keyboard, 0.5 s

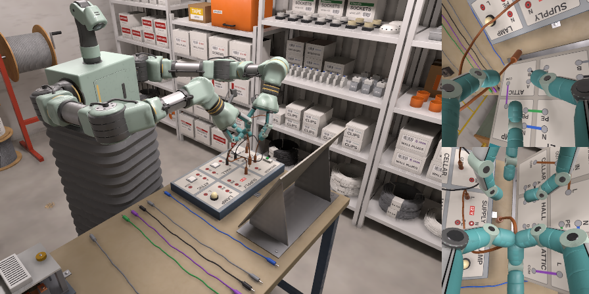R 71 534 1000, 58 77 28, 43 0 -90, 0, tips 0 -9 134, 6 4 134, -6 4 134. L 127 567 1056, -27 90 -35, 54 44 72, 40, tips 0 28 146, 24 -14 147, -25 -14 147. Base. Camera 841, -1 50 86, 100 1 0

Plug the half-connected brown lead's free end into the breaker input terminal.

L> a14 f42 s15 x13 thumb 0 -6 -2 index -5 4 -1 middle 7 4 -2
